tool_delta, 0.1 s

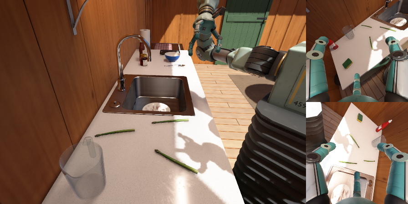R 197 174 710, -20 65 -74, -98 -13 15, 111, tips 0 -65 147, 54 31 147, -54 31 147. L 313 178 228, -80 47 38, 37 -11 92, 142, tips 0 82 147, 71 -41 147, -71 -41 147. Camera 540, 0 52 85, 100 0 0

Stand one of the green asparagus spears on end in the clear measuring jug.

R467528547500480505483t500506500i490494500m510494500 L500500500
